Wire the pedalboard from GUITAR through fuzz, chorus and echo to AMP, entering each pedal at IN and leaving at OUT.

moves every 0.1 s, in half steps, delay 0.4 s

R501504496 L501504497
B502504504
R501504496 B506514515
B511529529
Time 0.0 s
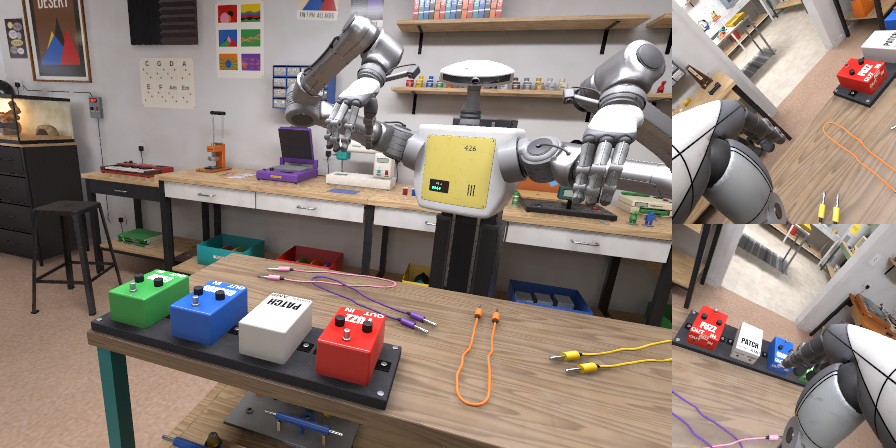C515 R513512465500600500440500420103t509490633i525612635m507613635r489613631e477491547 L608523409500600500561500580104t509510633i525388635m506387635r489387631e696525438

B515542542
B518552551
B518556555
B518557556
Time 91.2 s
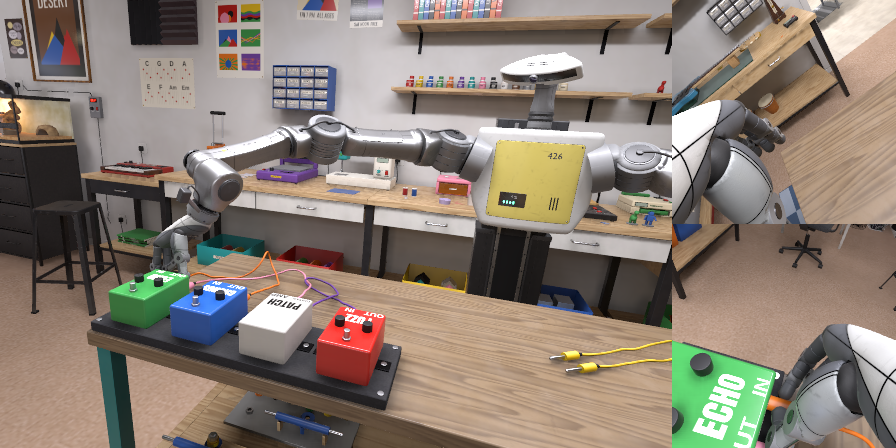C515 R420585433506592460411523540003t517537623i519565625m507549567r489547560e495513509 L692523377500600500532500595104t509510633i525388635m506387635r489387631e767525434

R504480501m500499505r500499504
R512466507m500500502
R526460512502502501500t500498500i500502500m500500502e500452523
R550468508500506503500e499446522
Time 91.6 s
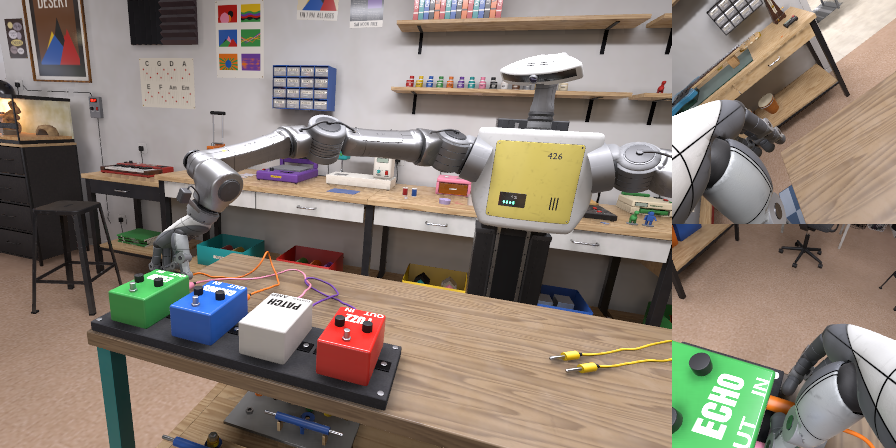C515 R420585433506592460411523540010t517532622i518569623m507548575r489545567e495513509 L692523377500600500532500595104t509510633i525388635m506387635r489387631e767525434

R576486493502510501500e503454512
R602498482503512502500e508456503
R618502477503514502500e509460494
R628502477503516502500e512464484
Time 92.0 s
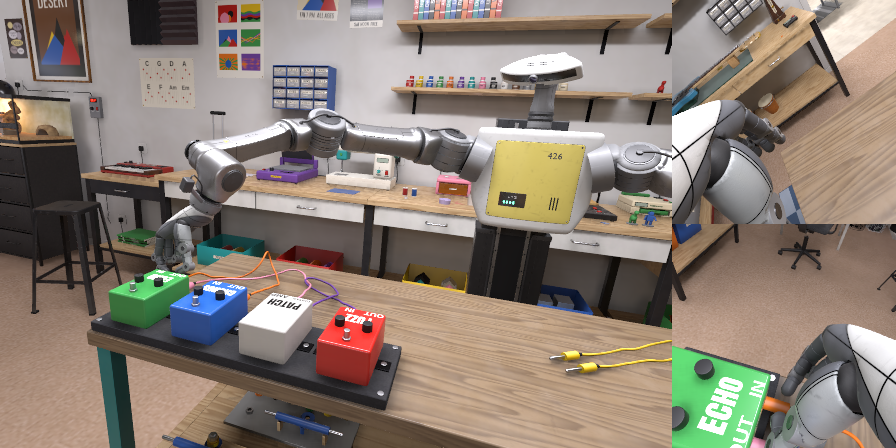C515 R422579434505592461412523541009t517533622i518570624m507547579r489544571e494507512 L692523377500600500532500595104t509510633i525388635m506387635r489387631e767525434

R633500478503516502500e515468471
R634500476504516501500
R632502475504516501500
R631504477506516502500
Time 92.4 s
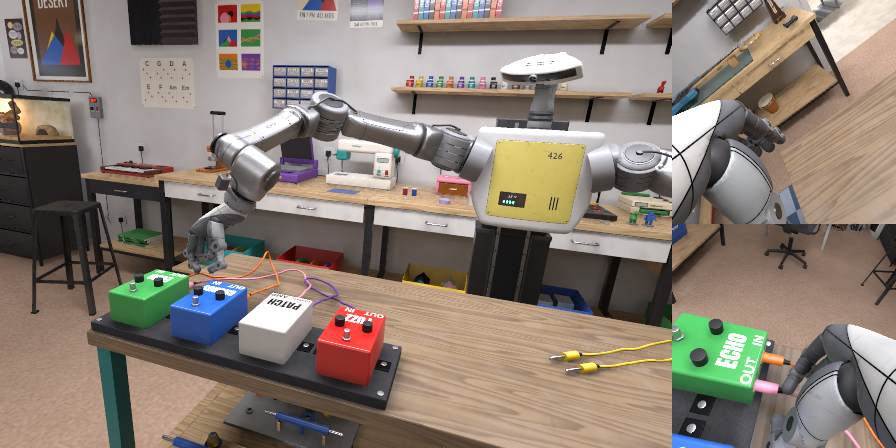C515 R441577431500592461415520548012t516531622i518571624m507547580r489544571e495498515 L692523377500600500532500595104t509510633i525388635m506387635r489387631e767525434

R633504478506518502500
R632502475504518501500e536486427
R632502475504516501500
R634502476504516501500
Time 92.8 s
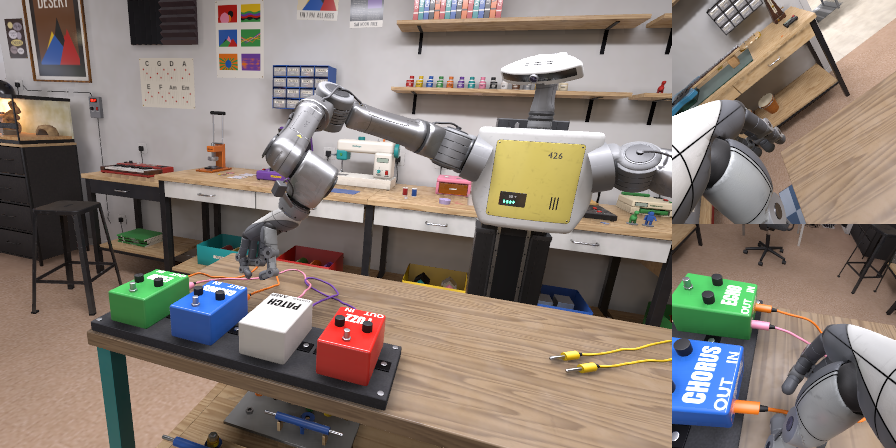C515 R468577427493593463421518559012t516531622i518571624m507547580r489544571e498492509 L693523377500600500532500595104t509510633i525388635m506387635r489387631e767525434

R634504476504516501500
R631504477504516501500
R631504477504518501500
R632502475504518501500
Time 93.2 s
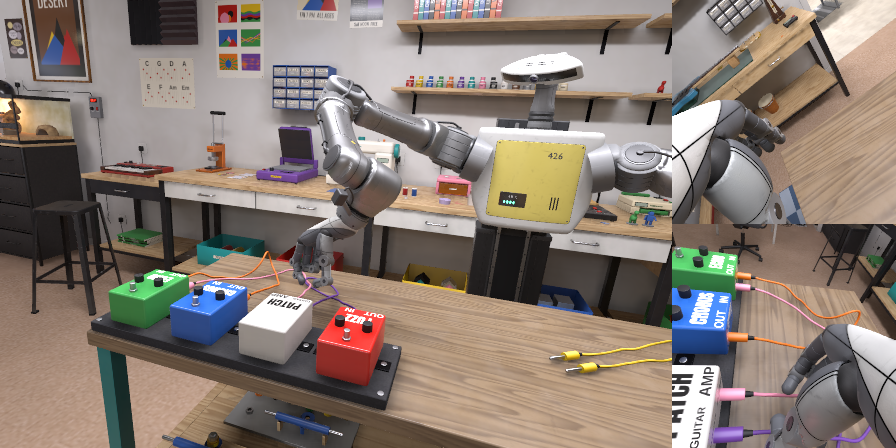C515 R495577422487593466428514568012t516531622i518571624m507547580r489544571e504490495 L693523377500600500532500595104t509510633i525388635m506387635r489387631e767525434

R632502475504516501500e577510415
R631504477504516501500e579512422
R630504478504516501500e584518426
R627504479504516501500e591518431
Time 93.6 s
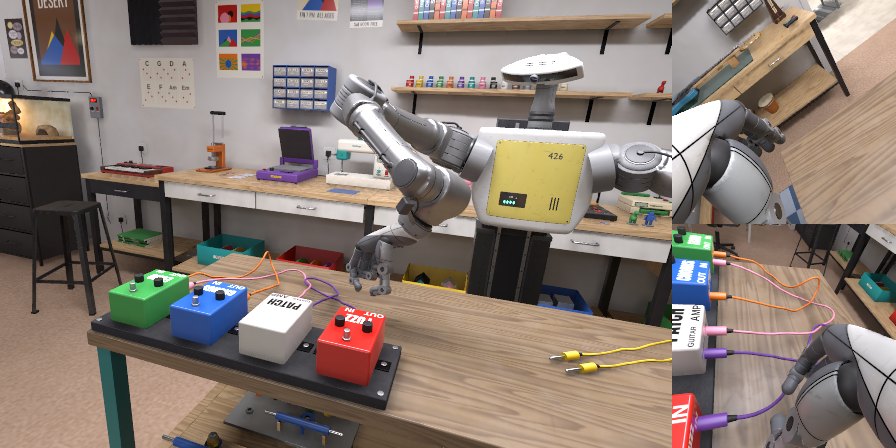C515 R522577417481594471437511577012t516531622i518571624m507547580r489544571e515491478 L693523377500600500532500595104t509510633i525388635m506387635r489387631e767525434

R627502479503516500500e605502434
R627502479503516500500e606506443
R627502479503516500500e612508449
R627504479503516500500e617512456
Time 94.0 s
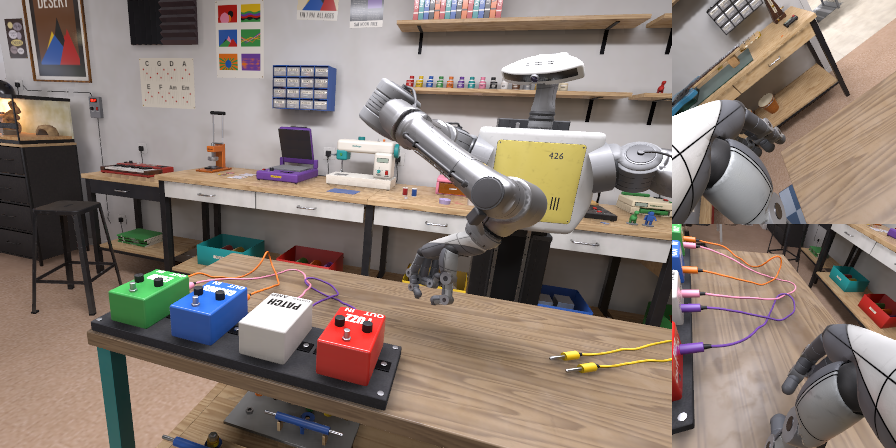C515 R550578412476594477447507584012t516531622i518571624m507547580r489544571e531494462 L693523377500600500532500595104t509510633i525388635m506387635r489387631e767524434

R625502477503516500500e619518463
R624502479504516501500e625522472
R621502479503516500500e625530477
R610502481501514498500e614536486
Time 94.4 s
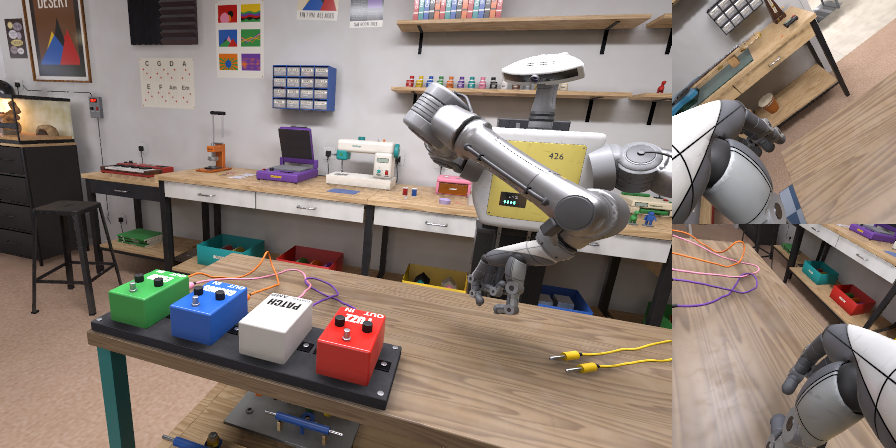C515 R577578407473595483458504591012t516531622i518571624m507547580r489544571e554496449 L693523377500600500532500595104t509510633i525388635m506387635r489387631e767524434

R592504485501512498500e596548493
R558516489501508498500e570546498
R528528493500504500500
R504528495
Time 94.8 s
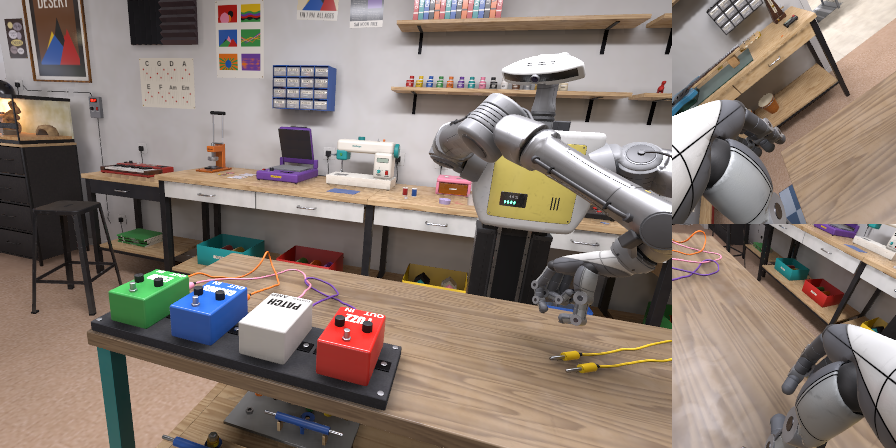C515 R604578402470595489469501595012t516531622i518571624m507547580r489544571e580501443 L693523377500600500532500595104t509510633i525388635m506387635r489387631e767524434

R494524501
R493514502
hold
hold
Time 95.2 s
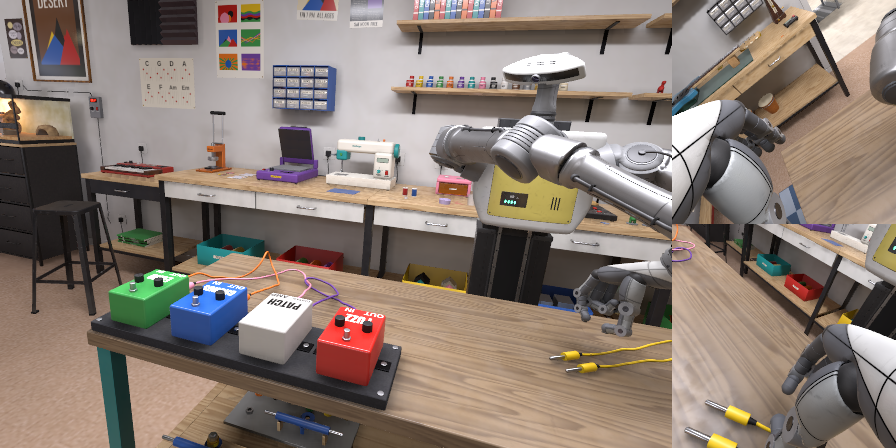C515 R618581399469595493476499597012t516531622i518571624m507547580r489544571e595511442 L693523377500600500532500595104t509510633i525388635m506387635r489387631e767524434

hold
hold
hold
R495500504
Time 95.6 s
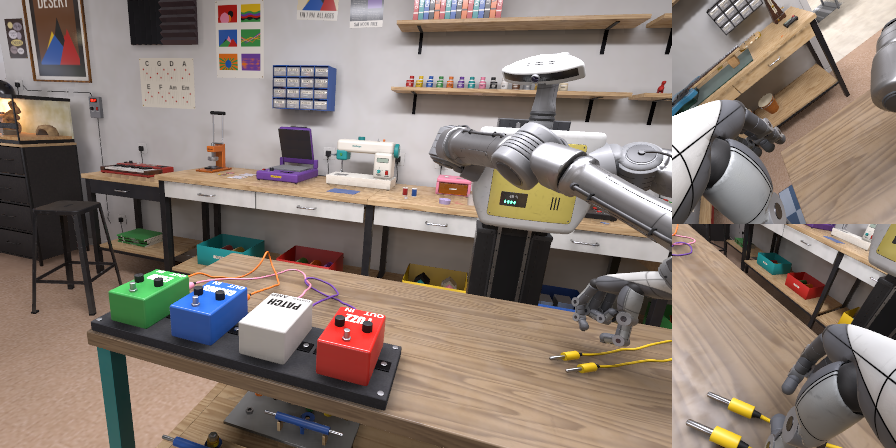C515 R618584399469595493476500597012t516531622i518571624m507547580r489544571e596513442 L693523377500600500532500595104t509510633i525388635m506387635r489387631e767524434

R494500505
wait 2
R499502504
R492506504500502500500
R483510502501504498500
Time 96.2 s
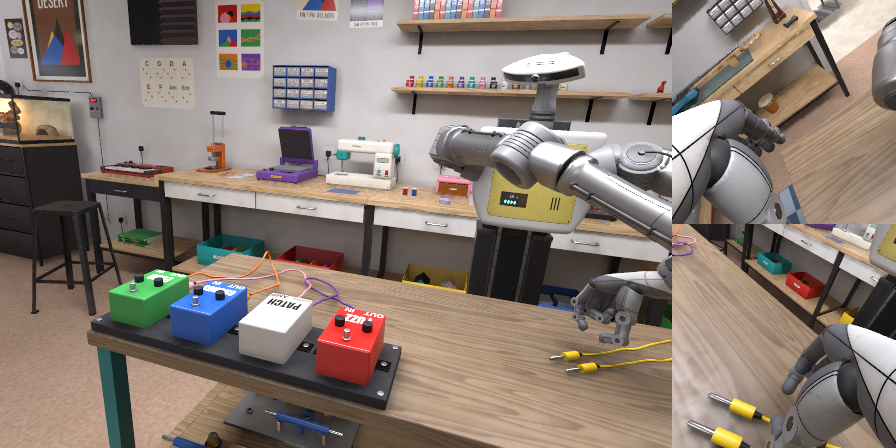C515 R617584399469595493476500597012t516531622i518571624m507547580r489544571e595512442 L693523377500600500532500595104t509510633i525388635m506387635r489387631e767524434

R468516499500506497500
R461520498498508499500
R464524501498508499500
R476526502500506500500
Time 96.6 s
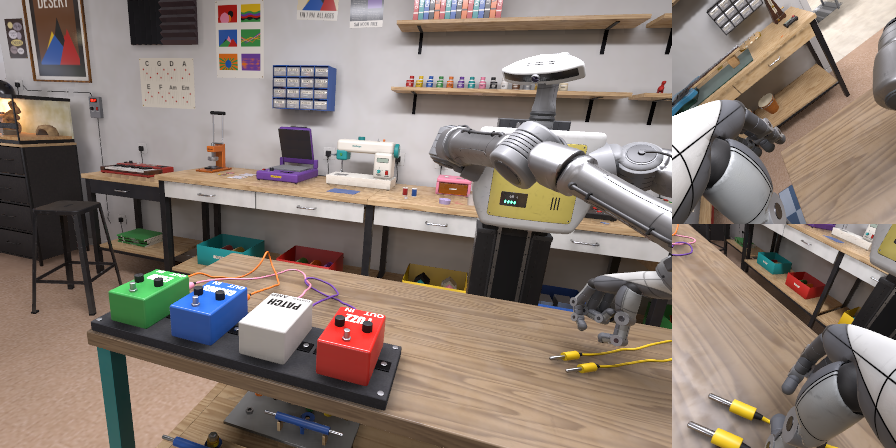C515 R617584399469595493476500597012t516531622i518571624m507547580r489544571e594513442 L693523377500600500532500595104t509510633i525388635m506387635r489387631e767524434

R489522502500506500500
R496518502500508500500
R497512508500508500500
R497506513500508500500
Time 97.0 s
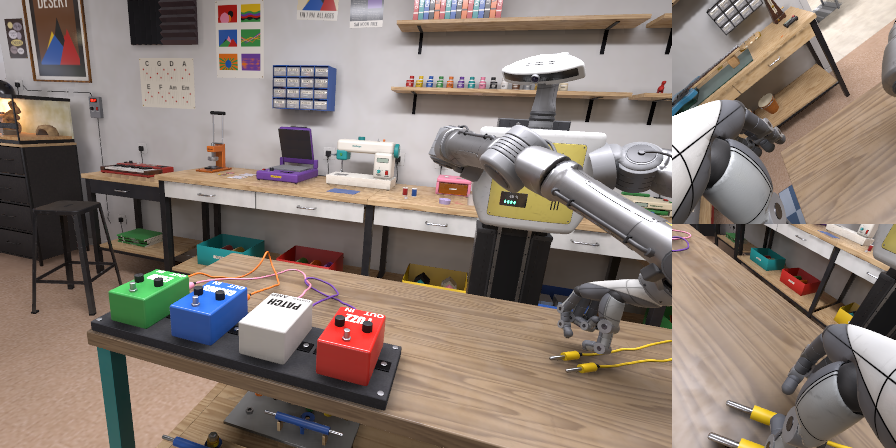C515 R610588398470595494481500598012t516531622i518571624m507547580r489544571e589515441 L693523377500600500532500595104t509510633i525388635m506387635r489387631e767524434

R496502515498508499500
R496502515498508499500
R495504514500508500500
R496506515500508500500
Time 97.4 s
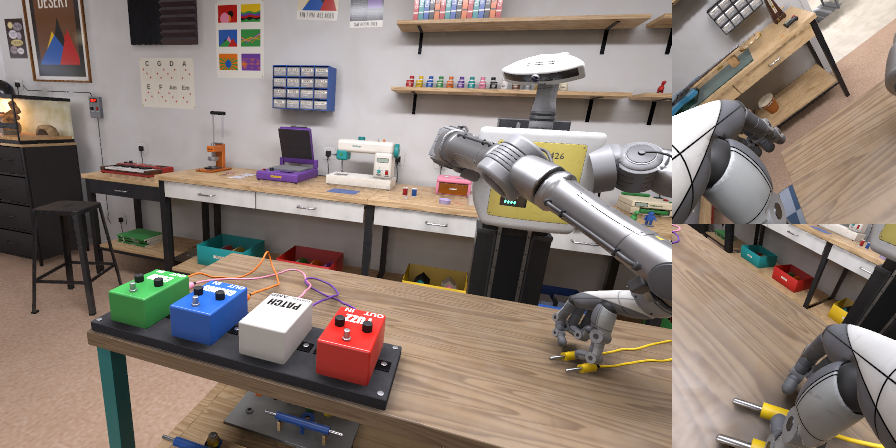C515 R609592398470595496486500599012t516531622i518571624m507547580r489544571e588519441 L693523377500600500532500595104t509510633i525388635m506387635r489387631e767524434

R496506515500508500500
R495506514500506500500
R496504509500504500500
R498502506
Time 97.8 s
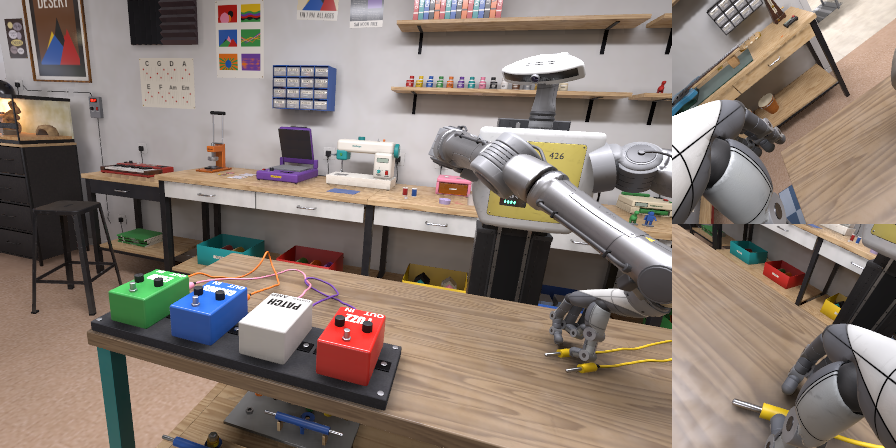C515 R608593401470595497492500600012t516531622i518571624m507547580r489544571e585518441 L693523377500600500532500595104t509510633i525388635m506387635r489387631e767524434

hold
Rt500501500i500498500
Rt501505500i501495500
hold
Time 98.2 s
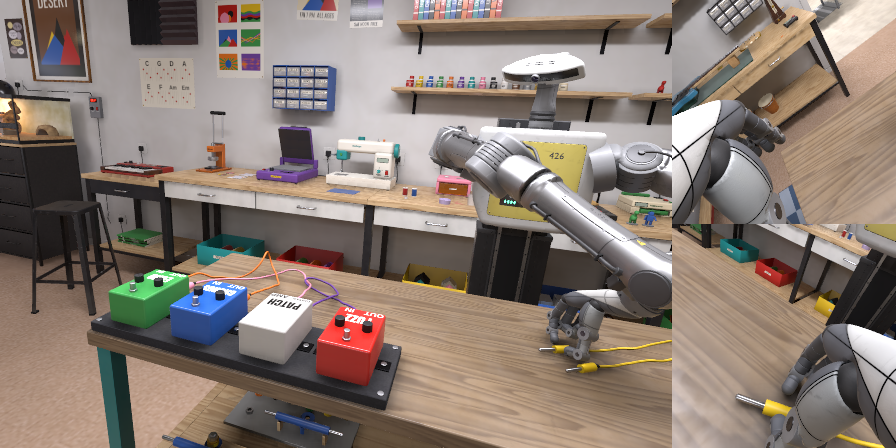C515 R607594403469595499497500600012t516531622i518571624m507547580r489544571e583518441 L693523377500600500532500595104t509510633i525388635m506387635r489387631e767524434

Rt501505500i501495500
Rt501504500i500495500
Rt501504500i500495500
Rt501504500i500495500
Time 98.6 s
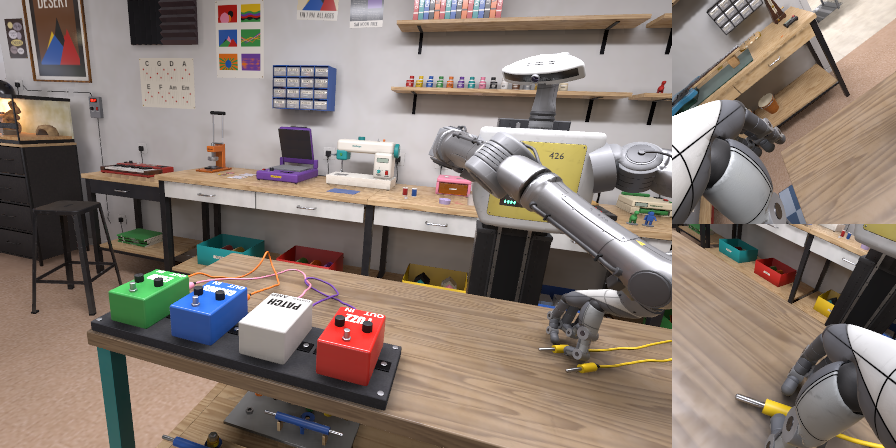C515 R607593403469595499497500600010t517532622i518569624m507547580r489544571e583518441 L693523377500600500532500595104t509510633i525388635m506387635r489387631e767524434

Rt500505498i501494497m500500499
Rt501516493i503484490m500500497r500500497
Rt503527487i506475482m500500496
Rt503530485i506474482r500500497
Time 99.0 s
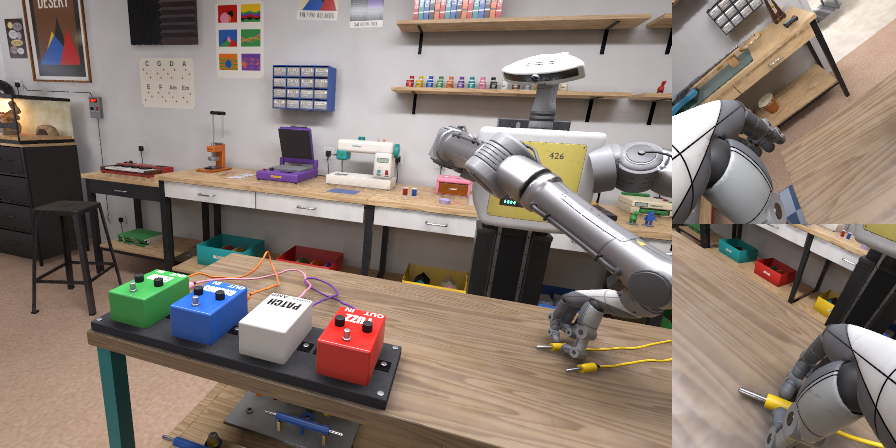C515 R607593403469595499497500600001t518537622i519563624m507547580r489544571e583518441 L693523377500600500532500595104t509510633i525388635m506387635r489387631e767524434

Rt503530485i506474482m500500497r500500497
Rt503529485m500500497r500500497
Rt503529485m500500497r500500497
Rt503525488i505477486m500500497r500501497
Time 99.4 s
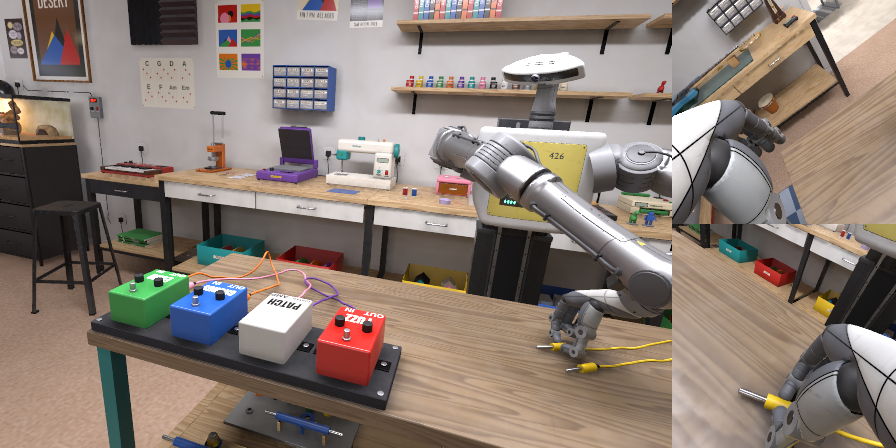C515 R607594403469595499497500600000t518539622i519561623m507547578r489544569e583518441 L693523377500600500532500595104t509510633i525388635m506387635r489387631e767524434

Rt502520491i504482490m500500497r500501497
R499490504t501514494i503487493m500500497r500501497
R499476504t501514494i503487494m500500497r500501497
R495450504t501514494i502487494m500500497
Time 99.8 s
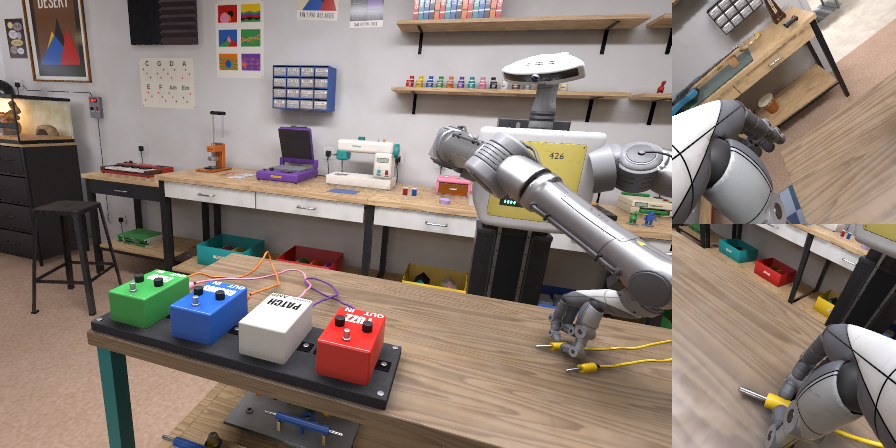C515 R607594403469595499497500600000t518539622i519561623m507547574r489544565e583518441 L693523377500600500532500595104t509510633i525388635m506387635r489387631e767524434

R486430505500498500500t501514494m500501498r500501499
R469436511498494499500t501514494i501486493
R447456517498488499500t501517493i503484492
R420480522497482500500t502518491i504483490
